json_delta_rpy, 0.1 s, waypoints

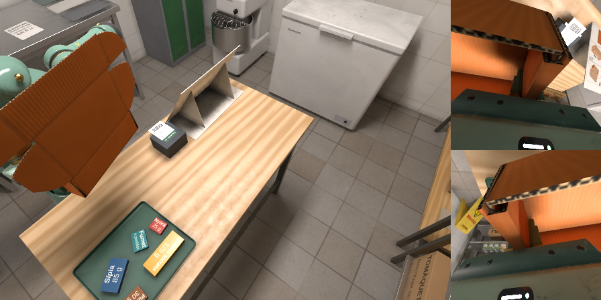R 577 -145 324, 37 2 -93, -14 99 -4, 13. L 542 104 329, 38 10 -92, -14 99 5, 13. Base. Camera 1104 -209 911, -28 51 -81, 88 48 0

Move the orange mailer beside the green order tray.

{"right": {"position": {"x": -0.1, "y": -1.2, "z": 0.1}, "rotation": {"roll": -0.6, "pitch": -0.1, "yaw": -0.8}, "grip": 0.08}, "left": {"position": {"x": 0.0, "y": -1.3, "z": 0.2}, "rotation": {"roll": -0.2, "pitch": 0.1, "yaw": -0.1}, "grip": 0.08}, "base": {"forward": -9.8, "left": -30.7, "turn_left": 3.0}}
